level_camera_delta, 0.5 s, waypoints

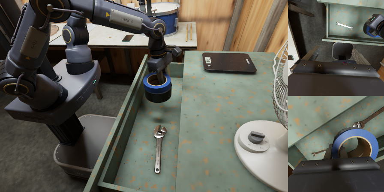R 51 410 543, 14 98 -11, -61 0 -79, 21. L -4 202 766, 0 100 0, -22 0 -98, 110. Camera 581, -6 67 74, 100 9 0

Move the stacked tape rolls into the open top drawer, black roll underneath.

R499590502500500500480 L500500500500500500500
